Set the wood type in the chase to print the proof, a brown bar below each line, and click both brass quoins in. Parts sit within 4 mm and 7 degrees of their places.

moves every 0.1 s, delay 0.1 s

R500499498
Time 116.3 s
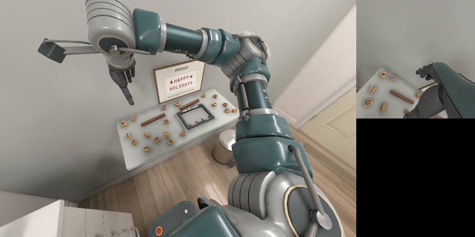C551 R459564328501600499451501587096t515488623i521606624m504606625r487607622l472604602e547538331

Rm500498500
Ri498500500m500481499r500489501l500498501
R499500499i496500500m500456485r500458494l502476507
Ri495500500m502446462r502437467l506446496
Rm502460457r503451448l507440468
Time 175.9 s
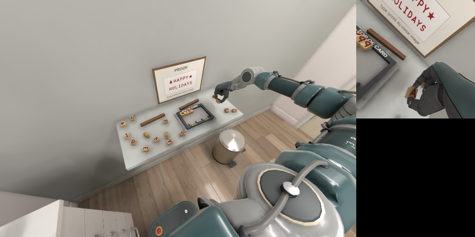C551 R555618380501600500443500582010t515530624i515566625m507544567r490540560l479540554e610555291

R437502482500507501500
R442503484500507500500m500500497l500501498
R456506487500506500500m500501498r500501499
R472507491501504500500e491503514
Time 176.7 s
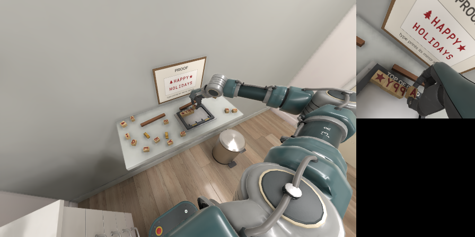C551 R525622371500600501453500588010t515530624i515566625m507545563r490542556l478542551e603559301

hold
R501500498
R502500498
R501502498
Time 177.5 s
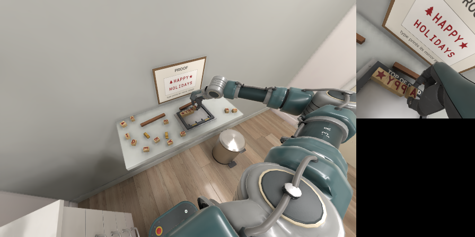C551 R526624371500600501453500588010t515530624i515566625m507545563r490542556l478542550e603559301

R499505499
R500506498
R500505498
R498503499
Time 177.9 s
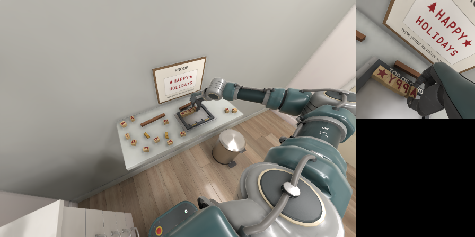C551 R526627371500600501453500589010t515530624i515566625m507545563r490542556l478542550e603559301

R497501499
R498501499
R500501498500501500500
hold
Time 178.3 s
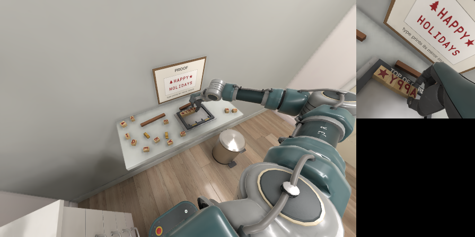C551 R526627371500600501454500589010t515530624i515566625m507545563r490542556l478542550e603560302

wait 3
Rt501510497i501491497m500500499r500501500
Rt501504499i501496499
R499500499t500499500i500501500m500500501r500499500
R499500499t500499500m500500501r500499500
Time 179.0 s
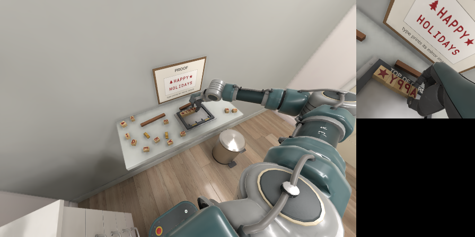C551 R526627371500600500454500589011t515530624i515566625m507545562r490543556l478542550e603560302

Rt500499500i500502500
Rt500498500i500503500
Rt500498500i500504500
hold
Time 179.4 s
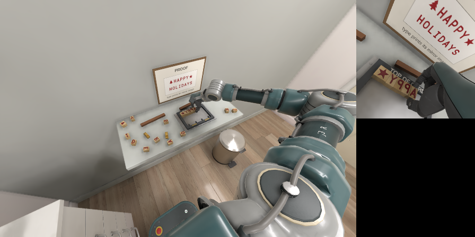C551 R526628371500600500454500589014t515527624i515567625m507545563r490542556l478542550e603560302

Ri500503501
R500499499i500503501
R500497499
R499494499
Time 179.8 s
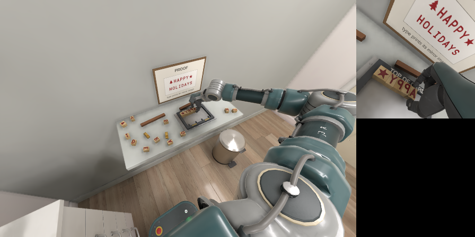C551 R526627371500600500454500589017t515526624i515571626m507545563r490542556l478542550e603560302

R499490499t500499500i499500500m500499502r500500502l500499501
R506487504500498500500t500498500i500498500m500499505r500499504l501497503
R515486512500495500500m500500506l500499504
R527488524500490500500m500500506r500499506l501498504
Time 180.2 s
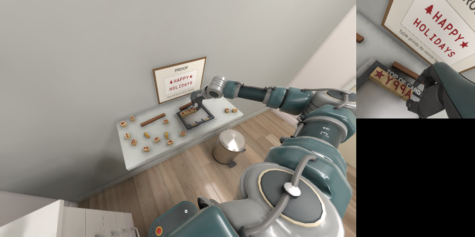C551 R529623374500600500451500587017t515525624i515570626m507544568r490541559l478540553e604559301

R539492534499487500500m500500502l501499505
R546495540499485500500m500500502r500499505
R547497542500484501500m500500502r500500502l500501503
R545500541501484500500m500500503r500500502l500500501
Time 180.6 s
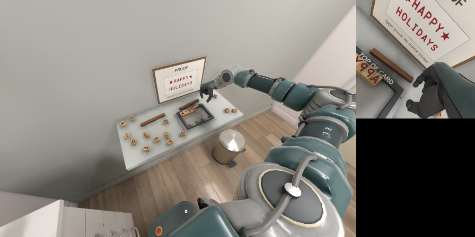C551 R547621390500600499435501576017t515524624i515570626m507544572r490540565l479539558e602559302

R542502539501484500500l500500501e478506524
R534505531501487500500e475506526
R524507521501491500500m499500501
R514508510
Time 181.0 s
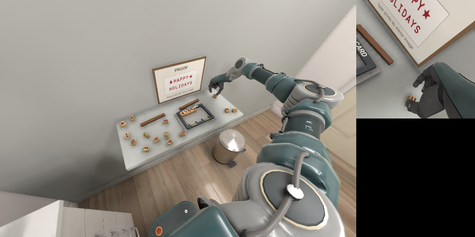C551 R561623404499600499422500562017t515524624i515570626m506544574r490540566l478539559e593562311

Rm500500501
hold
hold
hold
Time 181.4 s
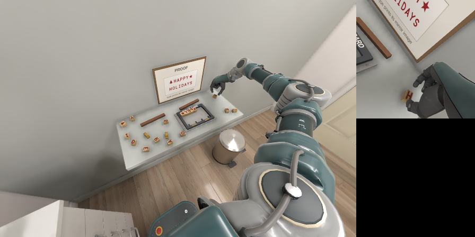C551 R563624405500600500421500562017t515524624i515570626m506543574r490540566l478539559e592562313

R501501499
R502503499
R501507498
R500509498501499500500
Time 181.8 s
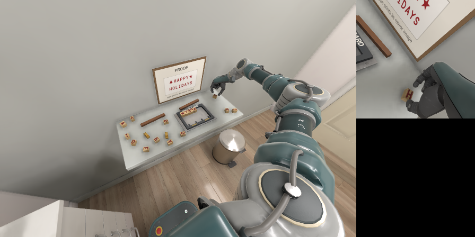C551 R564626406500600500421500562017t515524624i515570626m506543574r490540566l478539559e592563313

R499509498
R499507499500500500500
R500504498
hold
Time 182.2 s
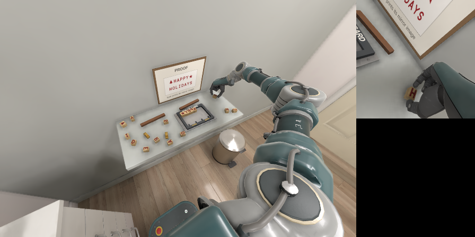C551 R564630406500600500421500561017t515524624i515570626m506543574r490540566l478539559e591564313

hold
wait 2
R499500499t500503500i499496500
R498500499t500505500i500494500
R498500499i500494500
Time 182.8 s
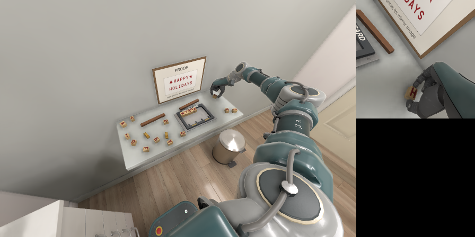C551 R564630406500600500421500561015t515526624i515568626m507543574r490540566l478539559e591565313

Rt500504500i501493500
R500495498t500503499i500495499
R500491498t501508498i501492497m500500498r500500498l501501499
R499486498t501512497i501489496m500500497r500500497l501500497
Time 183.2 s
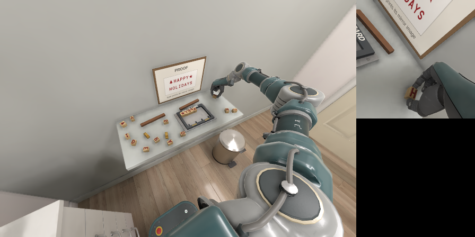C551 R564629406500600500421500561012t515527625i515564626m507544574r490540566l478539559e591564313

R498483497501501499500m500500497r500500497l501500497
R492480491500504500500t501513497i502489497m500500497r500500497l501500497
R483479482500506500500m500500497r500500497
R471484471500510500500m500500497r500500497l500500498
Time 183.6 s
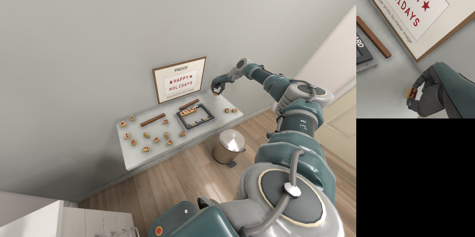C551 R561622404500600500423500564011t515528624i515563625m507544571r490540562l479539556e596561309

R462491463500513500500
R457497458500515500500m500500497r500501497l500500498
R456499457500516500500
R457501459500516500500m500500497r500501497l500501498
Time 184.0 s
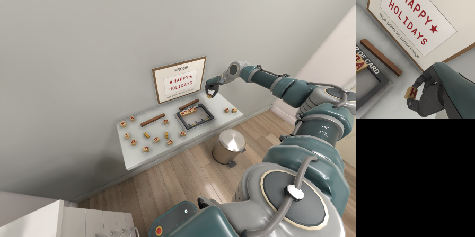C551 R546619389501600501437500577011t515528624i516564625m507544567r490541559l479539553e604558300

R460504462500514501500
R469506471500511501500m500500497r500501498l500501499
R480507481500507500500
R490505491
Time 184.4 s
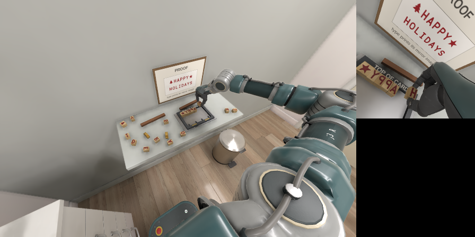C551 R531621375500600501452500587011t515528624i516564625m507544564r490542556l478540552e605558300

R497502496499501500500m500501499r499501499l500501499
hold
hold
hold
